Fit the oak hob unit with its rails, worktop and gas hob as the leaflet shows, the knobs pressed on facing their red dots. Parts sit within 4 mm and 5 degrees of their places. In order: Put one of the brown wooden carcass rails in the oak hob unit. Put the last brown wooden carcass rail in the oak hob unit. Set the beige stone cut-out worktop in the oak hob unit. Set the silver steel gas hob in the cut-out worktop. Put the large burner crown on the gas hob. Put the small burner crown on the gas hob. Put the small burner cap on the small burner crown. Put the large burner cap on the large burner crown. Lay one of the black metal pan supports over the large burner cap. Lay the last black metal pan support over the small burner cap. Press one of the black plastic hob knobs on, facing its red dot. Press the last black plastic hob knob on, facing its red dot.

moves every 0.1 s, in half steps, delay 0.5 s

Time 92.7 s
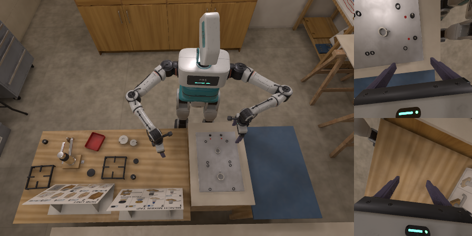C562 R461842373506600501525499403094e419773440 L595825394500600500499500600121e659762433

R388518542500488504500
R388518542500488504500
R388518542500488504500
R390518542498488502500
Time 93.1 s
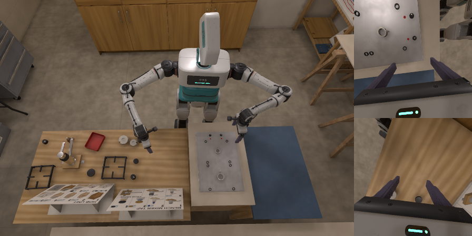C562 R437846382504600501534499406094e410772455 L595826394500600500499500600121e659762432

R396516539498488502500
R417512530500490504500
R442510523500494504500
R469506511
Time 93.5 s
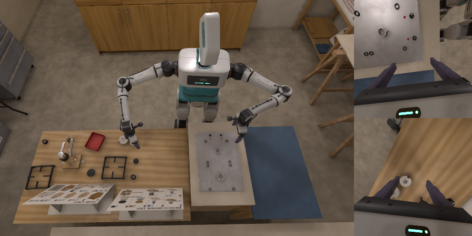C562 R415849390502600501542500409094e406772464 L595826394500600500499500600121e659762432

hold
hold
hold
hold
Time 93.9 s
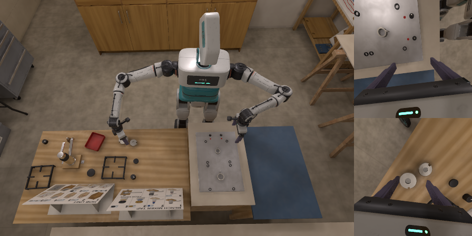C562 R392853399501600500550500414094e403772473 L595825394500600500499500600121e659762432

hold
hold
R500516500e500496496
R500532500500498500500
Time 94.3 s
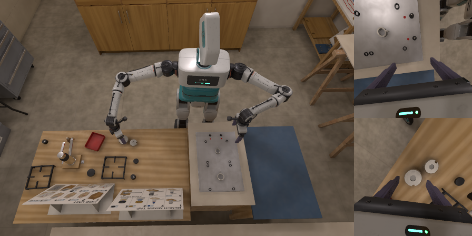C562 R389854400500600500551500414094e403772473 L595826394500600500499500600121e659762432

R498542498
R500546500
R500540500
R498528500
R500514500500500500500
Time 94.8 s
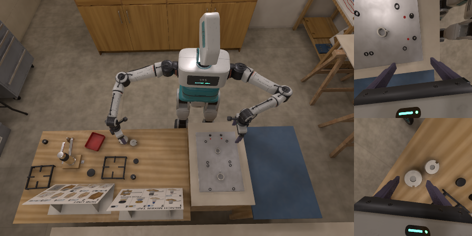C562 R389857400500600500551500414094e403771472 L595826394500600500499500600121e659762432

R500504500
hold
hold
R500500500500500500460
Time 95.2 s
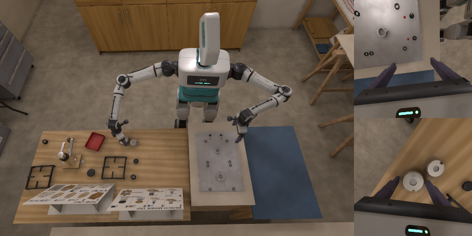C562 R389865400500600500551500414094e404774470 L595825394500600500499500600121e659762432

R500500500500500500460
R500500500500500500460
hold
R500500500500500500460
R500500500500500500490
R500500500500500500490
R500500500500500500490
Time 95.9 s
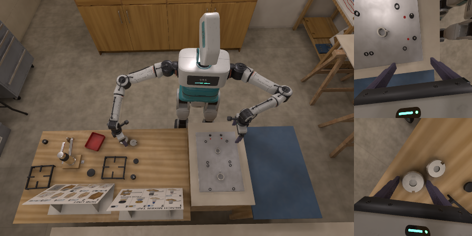C562 R389866400500600500551500414093e404774470 L595826394500600500499500600121e659762432

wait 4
R500482500
R502462498500504500500
R511442491500518500500
R522434480500536500500
R535444467500556500500
R544464460500572498500
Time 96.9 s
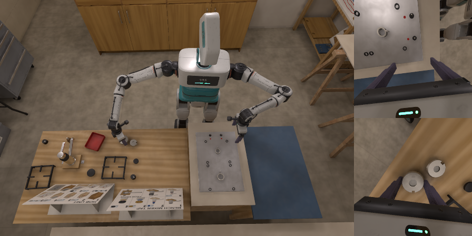C562 R389866400500600500551500414075e404774470 L595826394500600500499500600121e659762432

R548472454500578498500
R548474456502580500500e514492457
R550472456502580500500
R548472454500580500500
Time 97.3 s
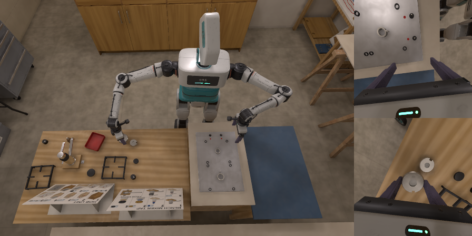C562 R394852396500600500527500404075e404771469 L595825394500600500499500600121e659762432

R548474456500580500500
R548474456500580500500
R548472454500580500500
R548472454500580500500
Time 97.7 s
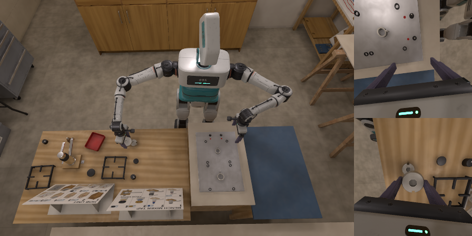C562 R404846386500600500468500405075e407771461 L595826394500600500499500600121e659762432

R548474456500580500500e528488454
R548474456500580500500
R548472456498582500500
R548474456498582500500
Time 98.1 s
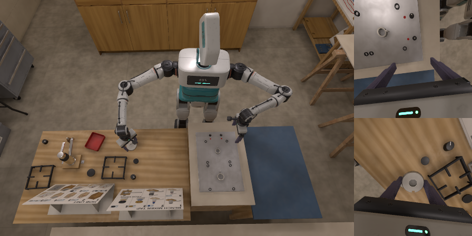C562 R415840376500600500420500440075e411770451 L595825394500600500499500600121e659762432

R548472456500580500500
R548474454500578500500
R548474456500578500500e546484454
R544476460500574500500e546484458
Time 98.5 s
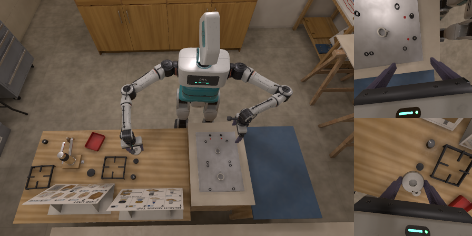C562 R425835366500600500400500498075e418768441 L595826394500600500499500600121e659762432

R535478467498560500500e537488469
R524486478498542500500e526490478
R511492489498522500500
R504498496500506500500
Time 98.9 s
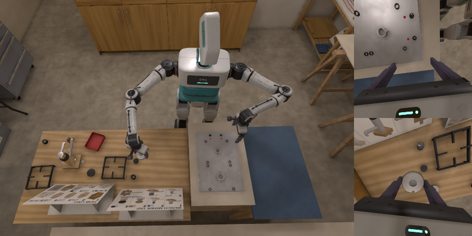C562 R436829357500600500416500555075e428766431 L595826394500600500499500600121e659762432

hold
hold
hold
B500500506
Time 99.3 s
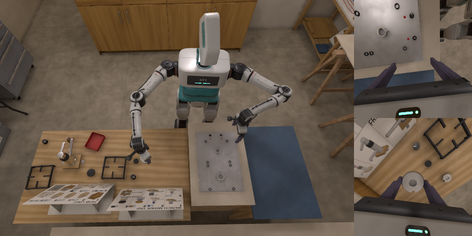C562 R442826352500600500439501579075e434764426 L595826394500600500499500600121e659762432

B500500516
B500500528
B500500540
R502498498 B500500550
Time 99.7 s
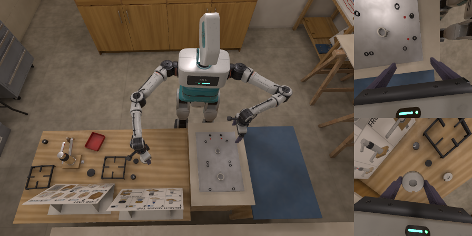C562 R442826351500600500439500579075e434764426 L595825394500600500499500600121e659762432

L502500502 B500500558
R504498500 B500500565
B500500571
L502500500 B500500575
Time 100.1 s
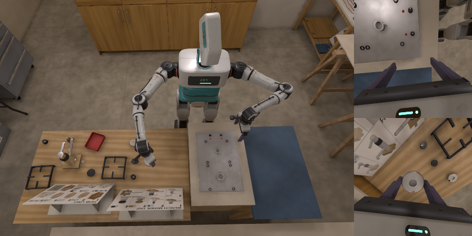C562 R451826346500600500434500575075e438764422 L601825398500600500492500600121e662762438

B500500577
R500500498 B500500577
B500500575
B500500571
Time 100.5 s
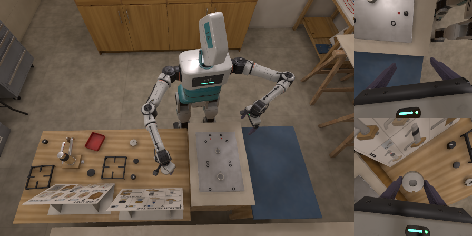C562 R486826330500600500420500560075e458764400 L621826413500600500471500596121e672762468

B500500566
B500500559
R498498500 L498500500 B500500551
B500500541
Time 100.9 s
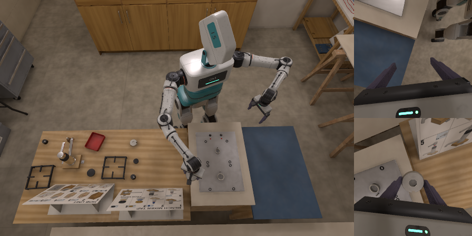C562 R521826323500600500409500542075e477764387 L637826432500600500452500588121e676762492

B500500531
R498500500 B500500519
R498500500 L500500498 B500500508
R496500500
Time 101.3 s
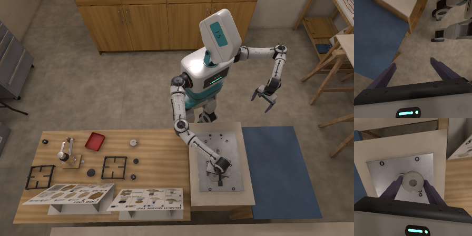C562 R559826323500600500402500522075e505764376 L649826454500600500435500576121e673762525

L498500498
hold
hold
hold
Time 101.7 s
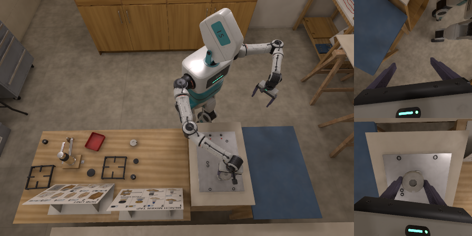C562 R570826324500600500401500515075e513764374 L651826461500600500430500572121e671762533

R490506499500502500500
R482514498500504500500
R478518498500506500500
R482516498500506500500
R490508499
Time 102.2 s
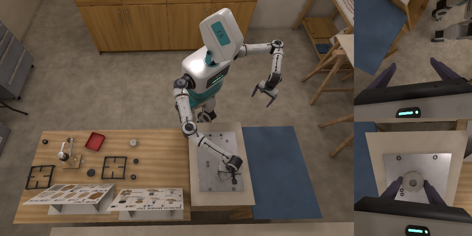C562 R569826324500600500401500516075e512764374 L651826460500600500430500572121e671762532

R496502500
hold
hold
hold
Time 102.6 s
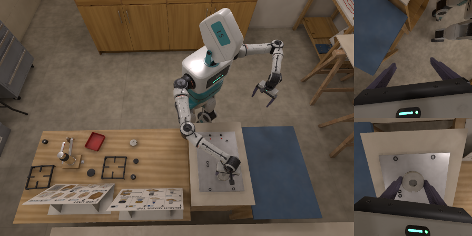C562 R566828324500600500402500518075e509765373 L651826460500600500430500572121e671762532

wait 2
R500510500
R498520498
R498532498500498500500
R500536500
R500532500
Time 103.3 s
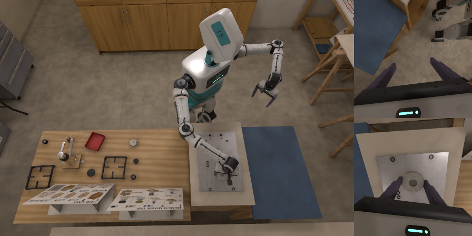C562 R565830324500600500402500519075e508766373 L651826460500600500430500572121e671762532

R500526500
R500520500
R500514500
R500508500
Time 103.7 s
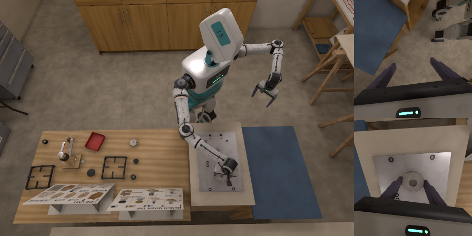C562 R564836324500600500402500519075e508769373 L651826460500600500430500572121e671762532

hold
hold
R500502500500500500513
hold
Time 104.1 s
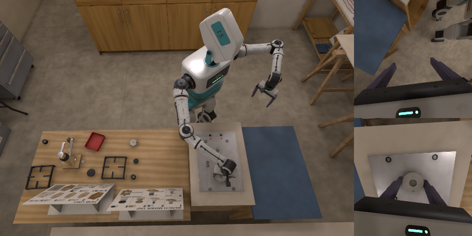C562 R564841324500600500402500519075e508771373 L651826460500600500430500572121e671762532

hold
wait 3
R500490500
R500474500
R490460501500502500488
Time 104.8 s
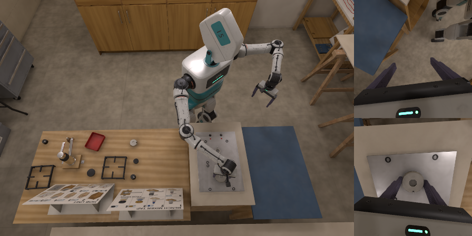C562 R564841324500600500402500519088e508772373 L651826460500600500430500572121e671762532

R470452501500506500500
R442462501500510500500
R411486504502514500500e413492502
R393506504502518500500e403496507
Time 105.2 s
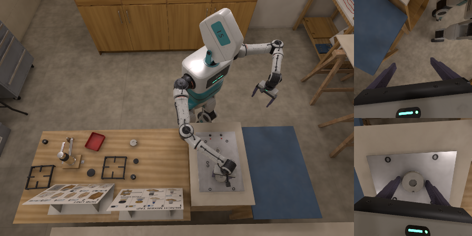C562 R564841324500600500402500519088e508771373 L651826460500600500430500572121e671762532

R389510504502518500500
R391510506502518500500
R391512506502518500500
R391510504502518500500
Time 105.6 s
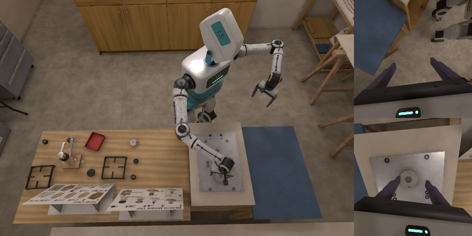C562 R555831324500600499403500524088e495768373 L651826460500600500430500572121e671762532

R389510504500518502500
R391510504500518502500
R395510504502518500500
R411508502502516500500
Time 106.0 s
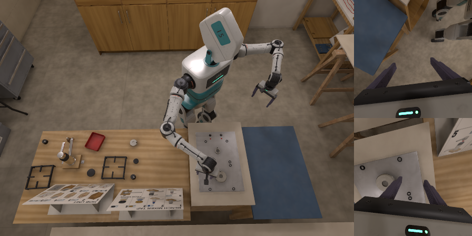C562 R534833325500600500407501536076e479768376 L651826460500600500430500572121e671762532

R434506502500512500500
R460504502500506500500
R484502501
hold
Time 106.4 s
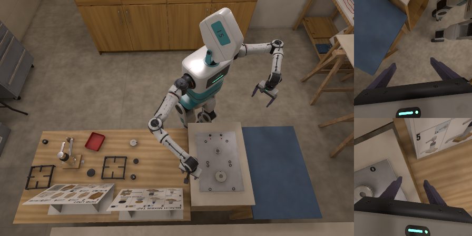C562 R507836326500600500413500550076e458768385 L651826460500600500430500572121e671762532

R500500500500500502500
hold
hold
B498500496
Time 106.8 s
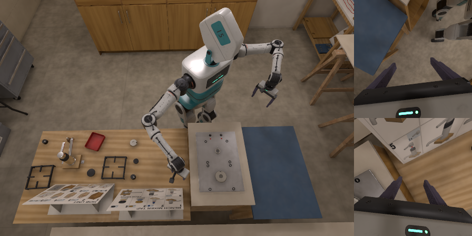C562 R495837327501600500417501556076e453767389 L651826460500600500430500572121e671762532

B492500485
B483500470
R496500502 L496498500 B474501455
R494500503 B467502444
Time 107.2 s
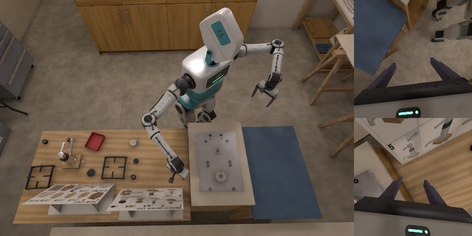C562 R495837327500600500417500556076e453767389 L651826460500600500430500572121e671762532

B463502435
B461502431
R500500500500502500500 B461503431
B463503435
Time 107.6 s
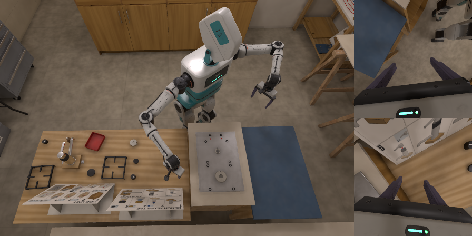C562 R481837333500600500421500561076e440767402 L645826457500600500435499576121e670762526

R502498500500500500500 B467502442
B473501453
B481501467
R502500498 B491500482
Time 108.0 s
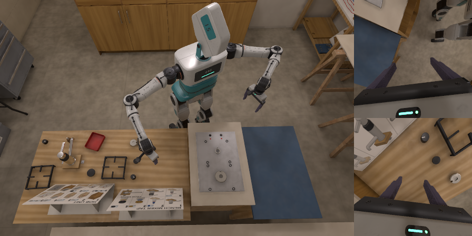C562 R445837358500600500432500574076e419767429 L628826451500600501449499586121e665762516

R504500496
L502502498
hold
hold
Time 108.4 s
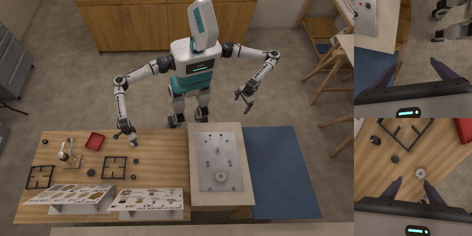C562 R411837392500600500448501586076e399767468 L609825449500600500466500594121e658762505

R500500500
hold
hold
hold
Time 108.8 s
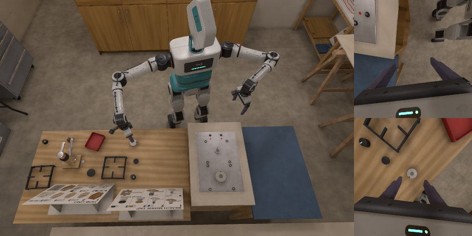C562 R409837394500600500450500586076e398767469 L608826448500600500468500595121e657762504

R500516500
R502534498
R502554496
R502566496
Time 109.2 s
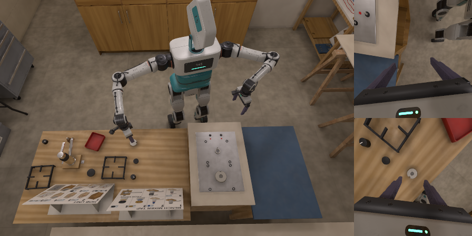C562 R409837395500600500450500586076e398767469 L608826448500600500468500595121e657762504

R502558498
R504542498
R502522498
hold
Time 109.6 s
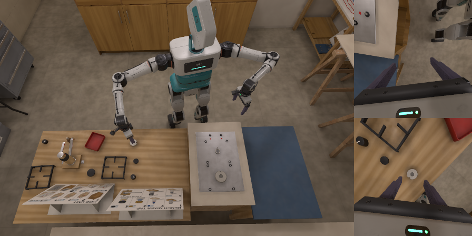C562 R409842394500600500450500586076e399768469 L608826448500600500468500595121e657762504

hold
hold
hold
hold
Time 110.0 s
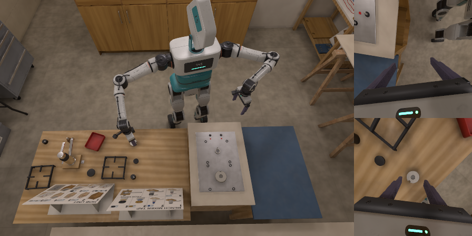C562 R410853394500600500450500586076e400771467 L608826448500600500468500595121e657762504

hold
R498516500500498500500
R496534498
R496544498
R498546500
R500538500
R500528500
R502514500
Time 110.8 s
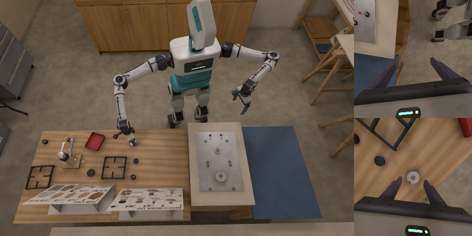C562 R410856394500600500449500586076e400772466 L608826448500600500468500595121e657762504

R502506500
R500500500
hold
hold
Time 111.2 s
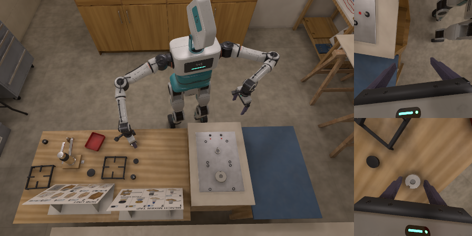C562 R409865393500600500449500586076e402774464 L608826448500600500468500595121e657762504

R500500500500500500460
R500500500500500500460
R500500500500500500460
hold
hold
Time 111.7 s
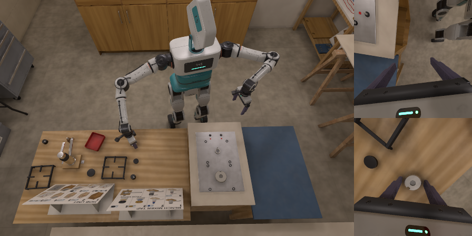C562 R409866393500600500449500586076e402774464 L608826448500600500468500595121e657762504

R500500500500500500460
R500500500500500500490
R500500500500500500490
R500500500500500500490
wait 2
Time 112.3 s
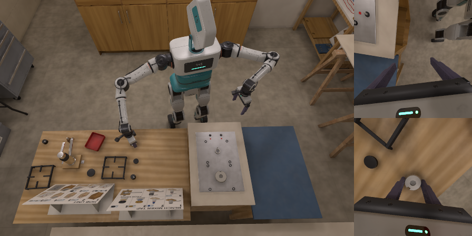C562 R409866393500600500449500586057e402774464 L608826448500600500468500595121e657762504

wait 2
R500482500
R504460498500498500500
R524442496500492500500
R551436493500484500500
R579448489500474500500
R604464484502466500500e521496466
R614472483502462500500e530498455
R614474483500462500500e535498451
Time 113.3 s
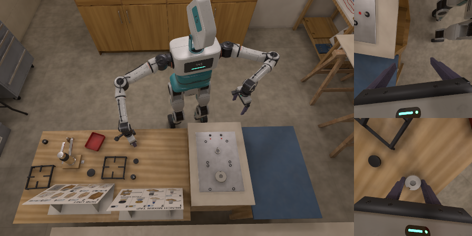C562 R412858393500600500447500585057e401772465 L608826448500600500468500595121e657762504

R614474487500464498500e536504455
R614474487500464498500e543506452
R614474487500462500500e551500447
R614474487500462500500e557498445
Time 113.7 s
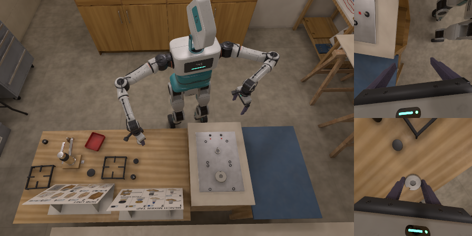C562 R432849390500600500428500570057e405771459 L608826448500600500468500595121e657762504

R614474489500464498500e561496447
R613474490500464498500
R613472492498462500500
R615472493498462500500
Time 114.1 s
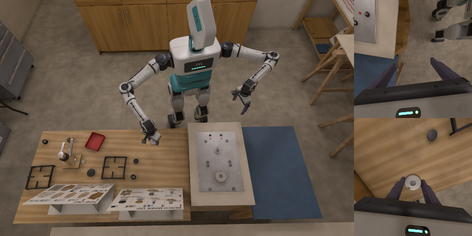C562 R454844387500600500413500550057e411772451 L608826448500600500468500595121e657762504

R615474495500464500500
R615474497500464498500
R615472497498462498500e587484470
R613472496498462500500e595482475
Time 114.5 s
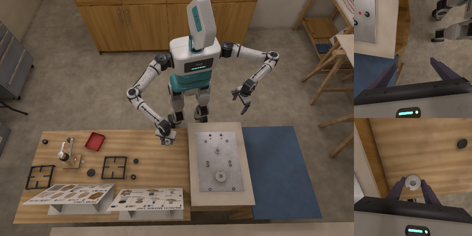C562 R479839385500600500403500524057e425771440 L608826448500600500468500595121e657762504

R611474498498464500500e600482479
R606476500500466500500e597480489
R585478498500472498500e583486496
R560486498498480498500e558492497
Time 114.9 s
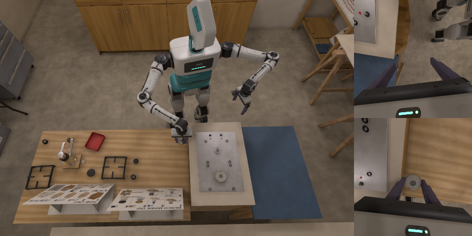C562 R507832383500600500400500492057e448769429 L608826448500600500468500595121e657762504

R530494499498490498500
hold
hold
hold
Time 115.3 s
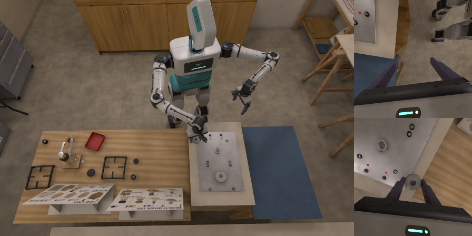C562 R528827383500600501405500469057e464766426 L608826448500600500468500595121e657762504

B501500501
B510500511
R500500500500500502500 B524501528
R504502496 B537501544
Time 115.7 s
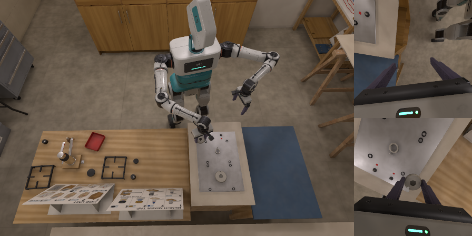C562 R533826383501600500407501463057e472765426 L608826448500600500468500595121e657762504

L504504496 B542502550
B538502545
R500498502 B525501530
hold
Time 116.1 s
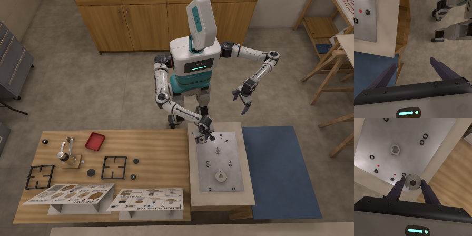C562 R540825379501600499409501459057e477765420 L611825447500600500464500593121e659762505

R494496501
hold
hold
hold
